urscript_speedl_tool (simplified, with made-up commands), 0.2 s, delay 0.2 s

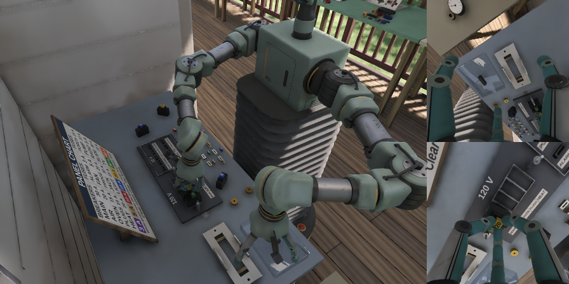R -90 810 622, -11 99 7, 83 5 56, 15, tips 0 -14 146, 14 9 146, -14 8 147. L 126 703 353, 0 100 0, -85 0 -52, 142, tips 0 82 147, 71 -41 147, -71 -41 147. Base. Camera 901, 0 69 72, 100 1 0

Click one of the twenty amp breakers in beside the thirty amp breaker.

right: speedl(in_tool([-0.004, 0.009, 0.013, -0.04, -0.05, 0.02]), a=5)
right: rq_move(254)
right: set_thumb([0.000, 0.000, 0.000])
right: set_index([0.000, 0.000, 0.000])
right: set_middle([0.000, 0.000, 0.000])
left: speedl(in_tool([0.000, 0.000, 0.000, 0.00, 0.00, 0.00]), a=5)
left: rq_move(0)
left: set_thumb([0.000, 0.000, 0.000])
left: set_index([0.000, 0.000, 0.000])
left: set_middle([0.000, 0.000, 0.000])
set_base([0.000, 0.000, 0.00])
